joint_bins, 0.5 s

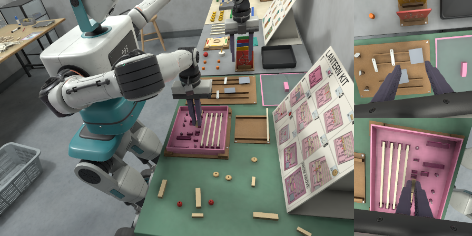R joints 110 17 -111 111 -77 70 -2, 365 -32 46, 0 0 -100, -100 -1 0, 8. L joints 122 44 -125 85 -67 81 -54, 515 305 124, 0 0 -100, 100 8 0, 58. Torso joints 271. Base. Camera 548 -725 647, -27 74 -62, 96 22 -16

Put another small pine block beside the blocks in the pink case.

122 126 123 127 120 123 130 46 128 128 128 128 128 128 128 116 128 128 128 128
